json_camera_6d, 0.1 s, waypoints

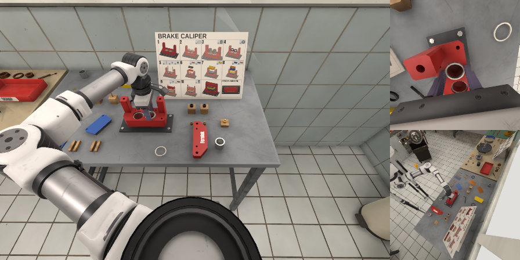R -191 -70 728, 0 62 79, -1 79 -62, 44. Base. Head -3 52. Camera 604, 0 -62 -79
{"arm": {"position": [-0.191, -0.070, 0.728], "rotation": [1.000, 0.007, -0.006, -0.009, 0.787, -0.617], "gripper": 0.044}, "base": [0.000, 0.000, 0.000], "head": [-0.051, 0.906]}

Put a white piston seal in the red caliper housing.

{"arm": {"position": [-0.191, -0.071, 0.727], "rotation": [1.000, 0.001, -0.013, -0.009, 0.787, -0.617], "gripper": 0.052}, "base": [0.000, 0.000, 0.000], "head": [-0.045, 0.904]}
